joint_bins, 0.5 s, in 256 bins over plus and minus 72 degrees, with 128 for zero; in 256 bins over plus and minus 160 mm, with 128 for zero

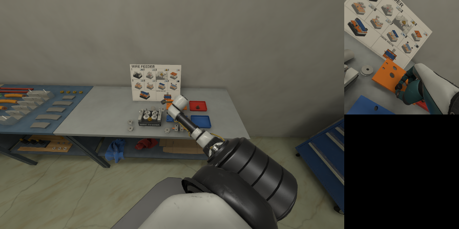R joints 9 32 89 -4 -64 50, 494 -518 76, 15 -15 -98, 70 -68 21, 5, tips 15 31 124, 16 59 125, 7 44 67, -9 40 59, -21 40 54. Torso joints 432. Base. Head -43 47. Camera 51 -60 675, 50 -46 -73, -68 -74 0

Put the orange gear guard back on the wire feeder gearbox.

139 107 146 110 103 117 0 129 130 127 128 126 128 128 129 126 127 129 126 127 130 126 128 128 128 128 128 128
